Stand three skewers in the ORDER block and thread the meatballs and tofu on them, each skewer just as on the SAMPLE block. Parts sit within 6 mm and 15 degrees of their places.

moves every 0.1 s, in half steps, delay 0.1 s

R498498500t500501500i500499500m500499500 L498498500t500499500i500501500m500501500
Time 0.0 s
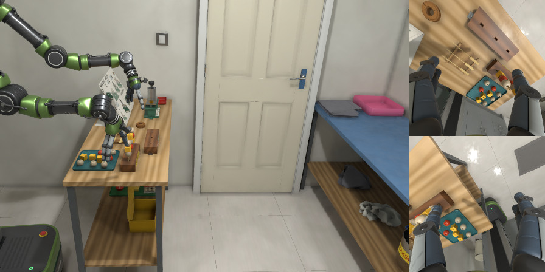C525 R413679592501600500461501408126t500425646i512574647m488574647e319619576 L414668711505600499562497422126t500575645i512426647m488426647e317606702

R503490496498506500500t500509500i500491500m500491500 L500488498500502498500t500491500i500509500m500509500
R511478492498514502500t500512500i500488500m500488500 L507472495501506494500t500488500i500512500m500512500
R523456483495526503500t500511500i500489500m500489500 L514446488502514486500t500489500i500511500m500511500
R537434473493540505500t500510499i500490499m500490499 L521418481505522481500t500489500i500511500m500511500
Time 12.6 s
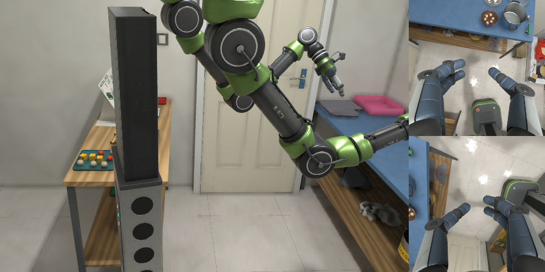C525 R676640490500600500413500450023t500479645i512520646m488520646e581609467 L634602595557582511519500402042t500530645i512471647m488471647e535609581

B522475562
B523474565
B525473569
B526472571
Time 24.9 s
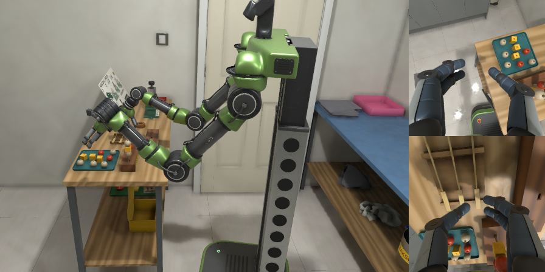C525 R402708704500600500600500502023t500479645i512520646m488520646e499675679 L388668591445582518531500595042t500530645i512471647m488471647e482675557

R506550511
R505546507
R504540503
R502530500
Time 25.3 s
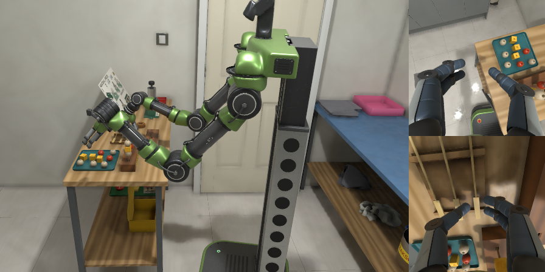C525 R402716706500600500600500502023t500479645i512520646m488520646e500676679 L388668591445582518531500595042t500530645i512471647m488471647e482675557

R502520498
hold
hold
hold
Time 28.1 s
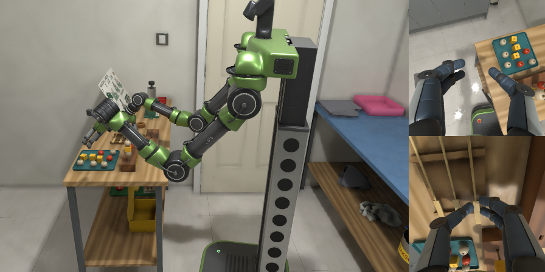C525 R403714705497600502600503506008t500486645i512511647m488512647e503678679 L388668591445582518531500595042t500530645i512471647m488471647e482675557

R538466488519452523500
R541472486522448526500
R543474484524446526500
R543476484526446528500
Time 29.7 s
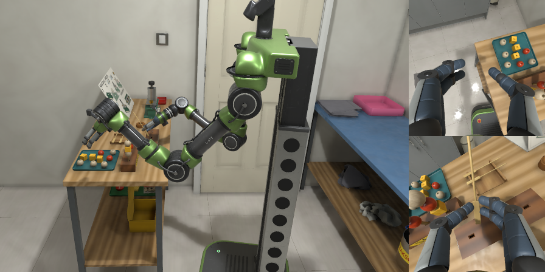C525 R429699696421560514529516594008t500486645i512511647m488512647e547695665 L388668591445582518531500595042t500530645i512471647m488471647e481675557

R544492475524468552500
R543500468522470554500
R542506466519472558500
R538510465515476557500
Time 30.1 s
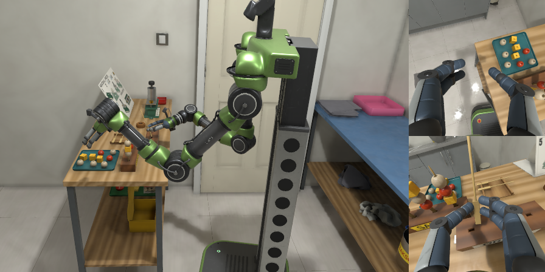C525 R436697691405530502505507600008t500486645i512511647m488512647e560696658 L388668591445582518531500595042t500530645i512471647m488471647e481675557

R532514467514482555500
R518516473509488546500
R501522480505492531500
R492522489503496519500
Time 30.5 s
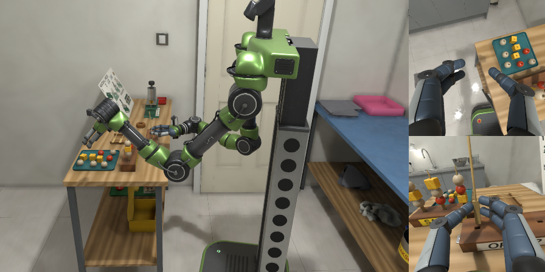C525 R439700686400503495495501600008t500486645i512511647m488512647e564695655 L388668591445582518531500595042t500530645i512471647m488471647e481675557

R491514494
hold
hold
hold
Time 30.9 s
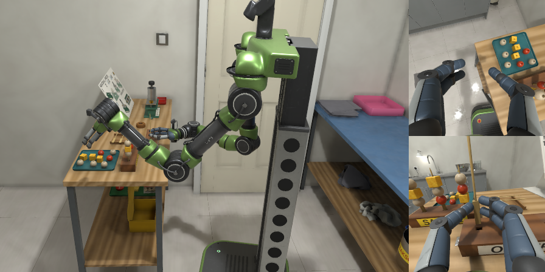C525 R438701685400500494494500600008t500486645i512511647m488512647e563695655 L388668591445582518531500595042t500530645i512471647m488471647e481675557

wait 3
R504508501500498500500
R504516501
R504520501
R504520501
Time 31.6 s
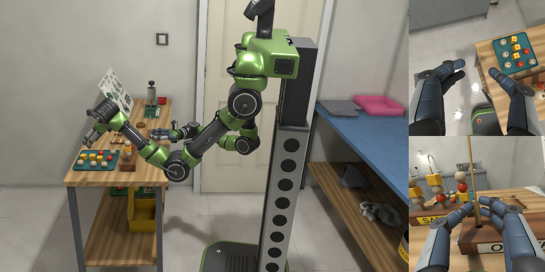C525 R438703685400500494494500600008t500486645i512511647m488512647e562695656 L388668591445582518531500595042t500530645i512471647m488471647e481675557

R502522500
R502524500
R502526500
R502528498
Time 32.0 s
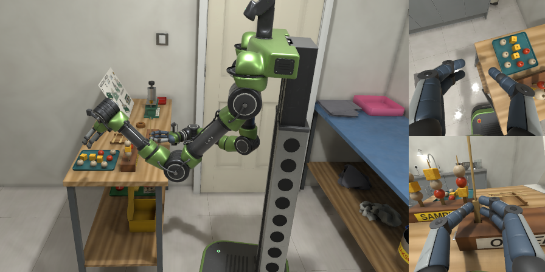C525 R438707685400500493493500600008t500486645i512511647m488512647e562696656 L388668591445582518531500595042t500530645i512471647m488471647e481675557

R502520498502500500500
hold
hold
hold
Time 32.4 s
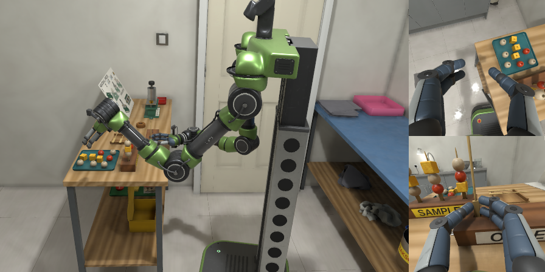C525 R438710685400500493493500600008t500486645i512511647m488512647e562696656 L388668591445582518531500595042t500530645i512471647m488471647e481675557

hold
Rt500503499i500498499m500498499
Rt500499500i500499500m500499500
Rt500498500i500502500m500502500
Rt500497500i500503500m500503500
Rt500497500i500504500m500504500
Rt500495500i500507500m500507500
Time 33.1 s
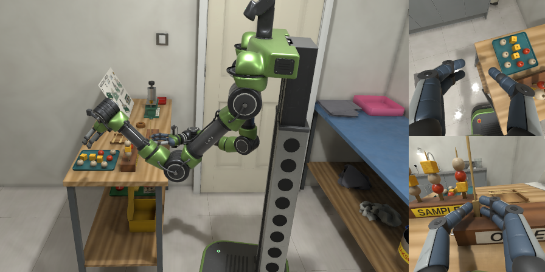C525 R438710685400500493493500600013t500484646i512513647m488514647e562696656 L388668591445582518531500595042t500530645i512471647m488471647e481675557

hold
hold
hold
hold
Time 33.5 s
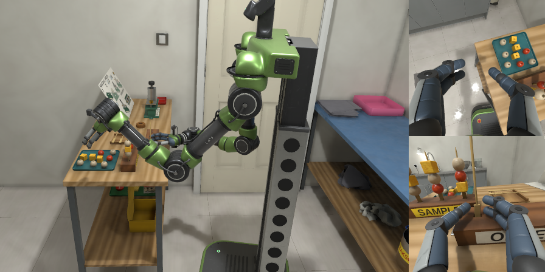C525 R438710685400500493493500600023t500479646i512519647m488520647e562696656 L388668591445582518531500595042t500530645i512471647m488471647e481675557

hold
hold
hold
hold
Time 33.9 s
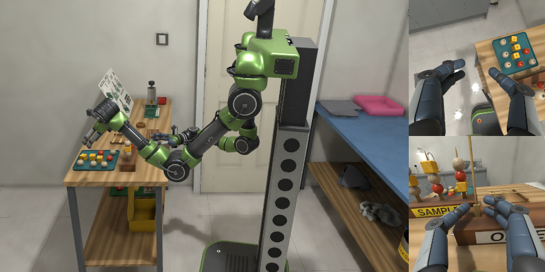C525 R438710685400500493493500600023t500479646i512520647m488520647e562696656 L388668591445582518531500595042t500530645i512471647m488471647e481675557

hold
hold
hold
R518486501
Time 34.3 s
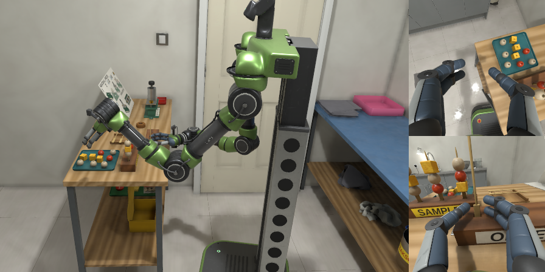C525 R438710685400500493493500600023t500479646i512520647m488520647e562696656 L388668591445582518531500595042t500530645i512471647m488471647e481675557

R534472503
R554446506501502494500
R561420512502506486500
R552392518502516472500
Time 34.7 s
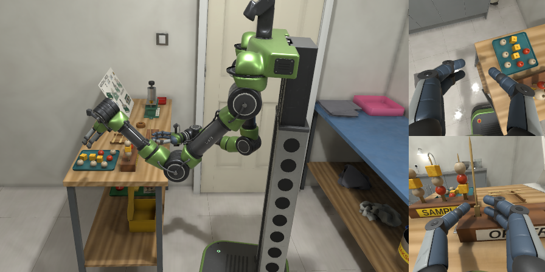C525 R444705686400502494494500600023t500479646i512520647m488520647e566695652 L388668591445582518531500595042t500530645i512471647m488471647e481675557

R536370526502526460500
R523358532497538457500
R513360534488544458500
R499380532478548462500
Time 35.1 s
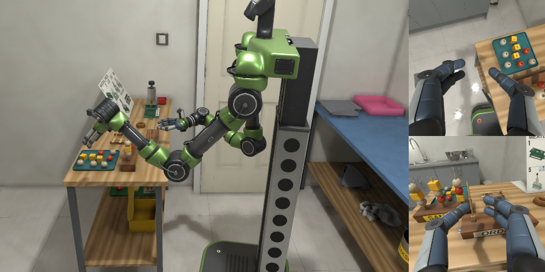C525 R449685690403523509508499600023t500479646i512520647m488520647e568694650 L388668591445582518531500595042t500530645i512471647m488471647e481675557

R483408530469548467500
R463444527462548470500
R450474524456544473500
R436500522454542472500
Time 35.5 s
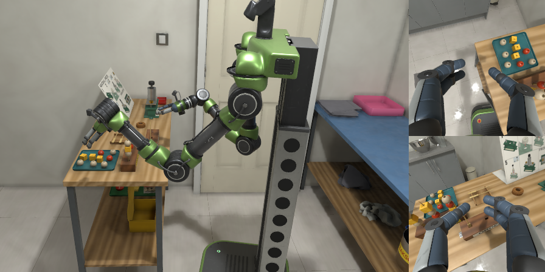C525 R446672696415545527536511593024t500479646i512520647m488520647e559696659 L388668591445582518531500595042t500530645i512471647m488471647e481675557

R428520519452540472500
R421534516452540472500
R417546515452540472500
R413556515452540472500
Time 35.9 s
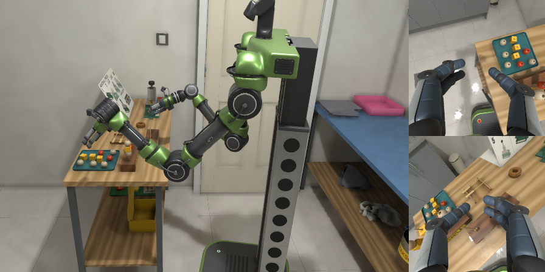C525 R434676700431565530558527577024t500479646i512520647m488520647e544695666 L388668591445582518531500595042t500530645i512471647m488471647e481675557

R411564514452540470500
R409570512454540469500
R407574512457540467500
R405576511459540465500
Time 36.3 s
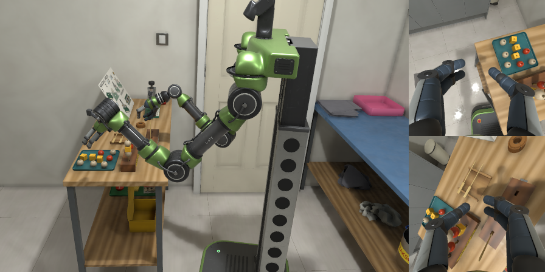C525 R421686702447581525576532556024t500479646i512520647m488520647e532692671 L388668591445582518531500595042t500530645i512471647m488471647e481675557

R407576514461542464500
R409576512463542462500
R411574512466542460500
R420568510470540461500
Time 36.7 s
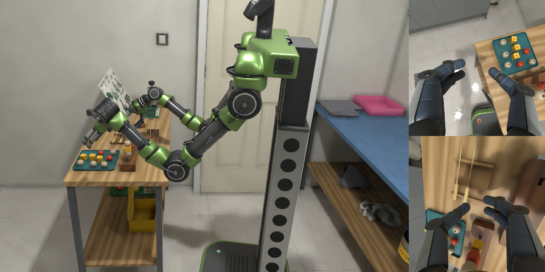C525 R404701704474596513594522526024t500479646i512520647m488520647e509682677 L388668591445582518531500595042t500530645i512471647m488471647e482675557

R430558509476536462500
R448544506483528469500
R467528505488520476500
R484514501
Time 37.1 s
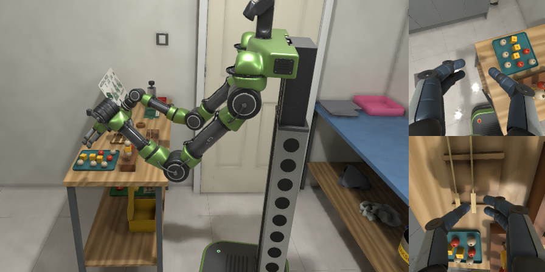C525 R393710706496600502600504505024t500479646i512520647m488520647e494670680 L388668591445582518531500595042t500530645i512471647m488471647e482675557

hold
hold
hold
hold
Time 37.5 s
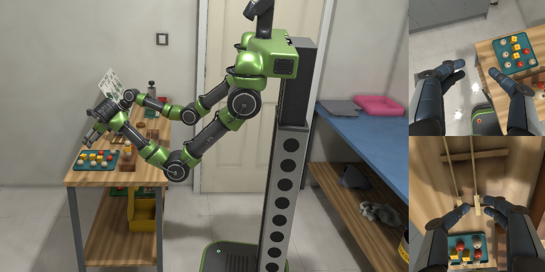C525 R392712706500600500600500502024t500479646i512520647m488520647e492668681 L388668591445582518531500595042t500530645i512471647m488471647e482675557

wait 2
R502516498
R503532496
R503542496
R503540496
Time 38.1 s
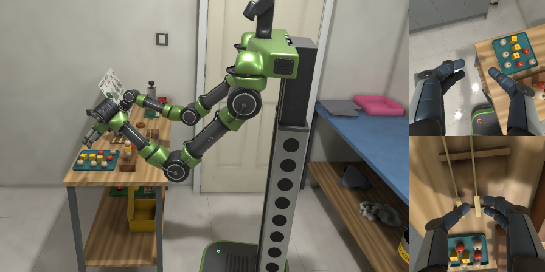C525 R392714706500600500600500502024t500479646i512520647m488520647e492669681 L388668591445582518531500595042t500530645i512471647m488471647e482675557

R502526498
hold
hold
hold
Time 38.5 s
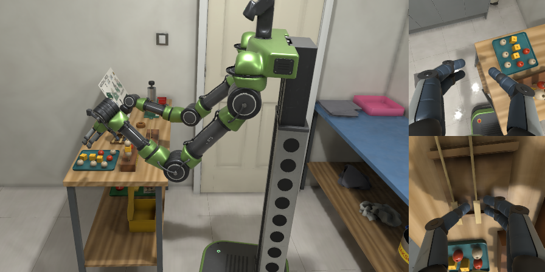C525 R392719705500600500600500502023t500479646i512520647m488520647e493669680 L388668591445582518531500595042t500530645i512471647m488471647e482675557

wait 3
Rt500505500i500495500m500495500
hold
Rt500505500i500495500m500495500
Rt500505500i500495500m500494500
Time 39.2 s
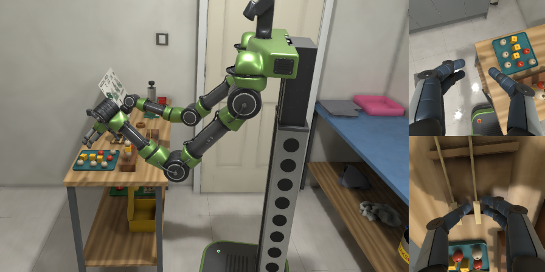C525 R392719705500600500600500502016t500483646i512516647m488516647e493669680 L388668591445582518531500595042t500530645i512471647m488471647e482675557

Rt500505500i500495500m500494500
Rt500505500i500495500m500494500
Rt500501500i500499500m500499500
Rt500504498i500497498m500497498
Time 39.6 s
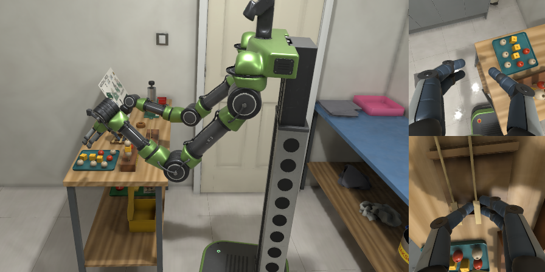C525 R392719705500600500600500502009t500486646i512513647m488512648e493669680 L388668591445582518531500595042t500530645i512471647m488471647e482675557

Rt500506497i500496498m500496498
Rt500507497i500495498m500494498
Rt500506498
hold
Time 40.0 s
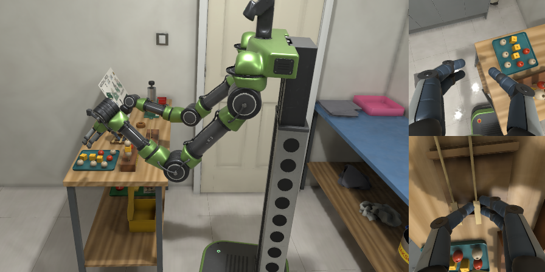C525 R392719705500600500600500502008t500487645i512513647m488512647e493669680 L388668591445582518531500595042t500530645i512471647m488471647e482675557

hold
R504482499
R510462500503498505500
R526442500508488515500
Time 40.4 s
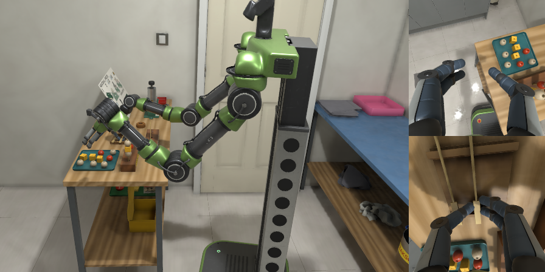C525 R392718705500600500600500502008t500487646i512512647m488512647e493670680 L388668591445582518531500595042t500530645i512471647m488471647e482675557

R549432500514478527500
R573428499521468534500
R587424498526464539500
R597424499530460539500
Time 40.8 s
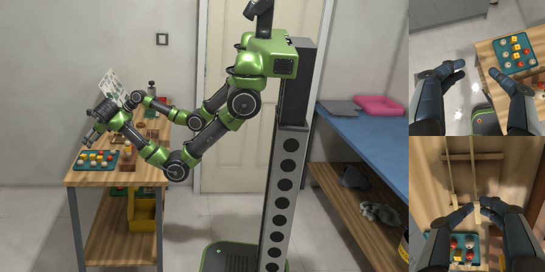C525 R399708706485599507598514515008t500487646i512512647m488512647e507681677 L388668591445582518531500595042t500530645i512471647m488471647e482675557

R602424498533458538500
R602426498537458534500
R599428499539458533500
R593438498540458529500
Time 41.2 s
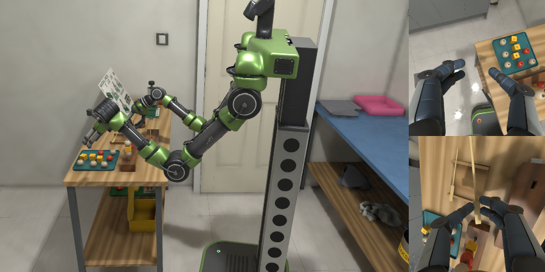C525 R415695706461590519587528541008t500487646i512512647m488512647e525690673 L388668591445582518531500595042t500530645i512471647m488471647e482675557

R585446499540456527500
R575460498541456525500
R565470498543454523500
R557482497541454523500
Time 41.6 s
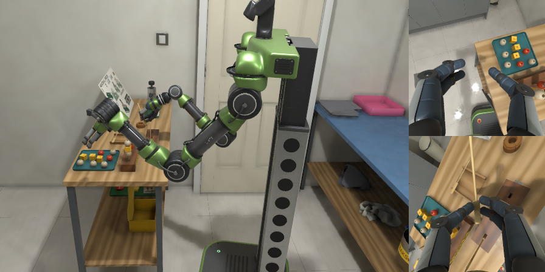C525 R428687706443577527569528567008t500487646i512512647m488512647e540694669 L388668591445582518531500595042t500530645i512471647m488471647e481675557

R549490498541454525500
R541500498538454526500
R535510499538454528500
R529520498536454530500
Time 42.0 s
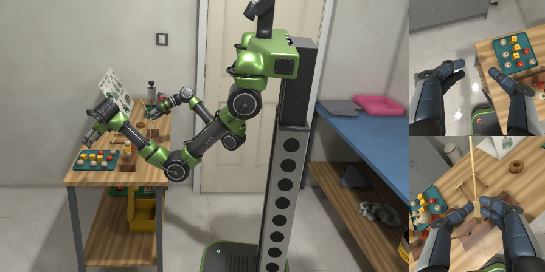C525 R435685705426562526545518587008t500487646i512512647m488512647e549696665 L388668591445582518531500595042t500530645i512471647m488471647e481675557

R522528499531454533500
R516536499528454539500
R512540498523456544500
R511542498519462549500
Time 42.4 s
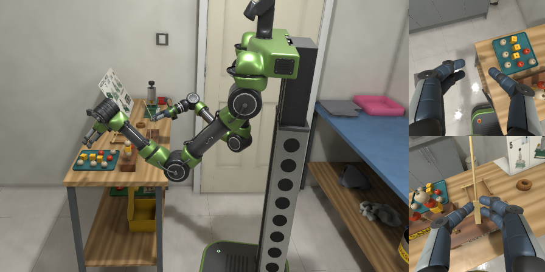C525 R438690705410542514518507598008t500487646i512512647m488512647e554696662 L388668591445582518531500595042t500530645i512471647m488471647e481675557

R511542498514468553500
R509542497510474554500
R504540499506480552500
R494538499504486539500
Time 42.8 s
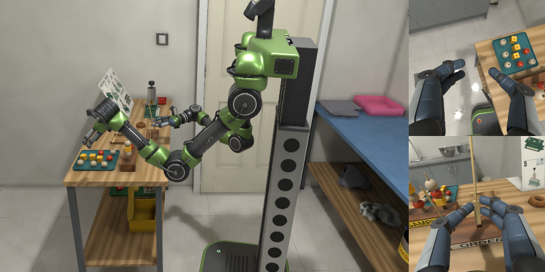C525 R439696704402518500500502600008t500487646i512512647m488512647e555696661 L388668591445582518531500595042t500530645i512471647m488471647e481675557

R486532498502492525500
R486522498
hold
hold
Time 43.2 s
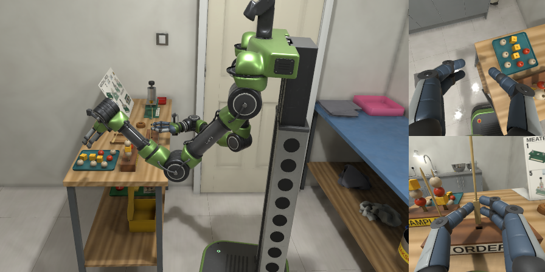C525 R437701704400500494494500600008t500487646i512512647m488512647e553696664 L388668591445582518531500595042t500530645i512471647m488471647e481675557

hold
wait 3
R500506500
R500514500
R500520500
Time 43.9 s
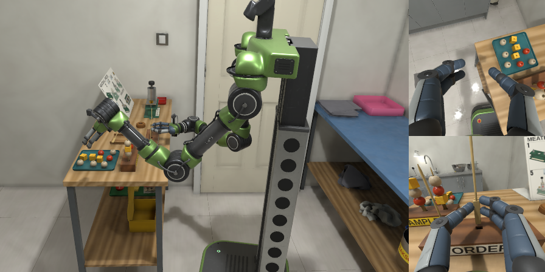C525 R437702704400500494494500600008t500487646i512512647m488512647e552696664 L388668591445582518531500595042t500530645i512471647m488471647e481675557

R500520498
R502522498
R502524498
R502526500
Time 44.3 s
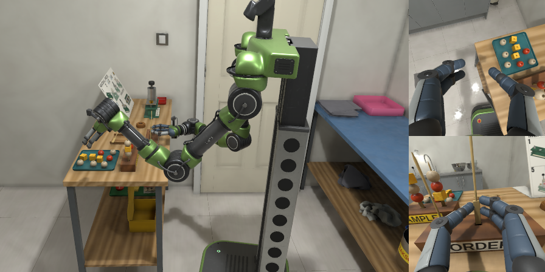C525 R437705704400500494494500600008t500487646i512512647m488512647e552696664 L388668591445582518531500595042t500530645i512471647m488471647e481675557

R502526500
R502518500
hold
hold
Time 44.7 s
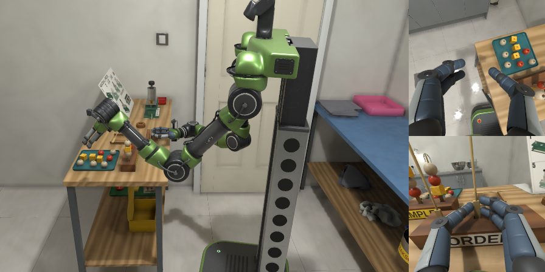C525 R437710704400500494494500600008t500487646i512512647m488512647e552696664 L388668591445582518531500595042t500530645i512471647m488471647e481675557

hold
hold
Rt500503499i500498499m500497499
Rt500501500i500499500m500499500
Rt500498500i500502500m500502500
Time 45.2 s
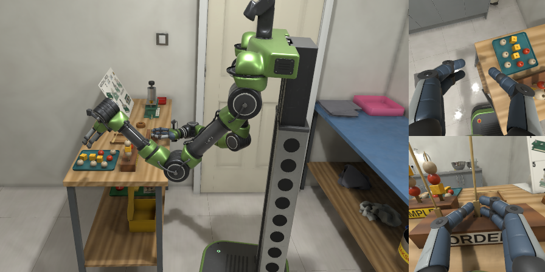C525 R437710704400500494494500600009t500487646i512513647m488512647e552696665 L388668591445582518531500595042t500530645i512471647m488471647e481675557

Rt500497500i500503500m500503500
Rt500496500i500504500m500504500
Rt500493500i500507500m500507500
Rt500495500i500505500
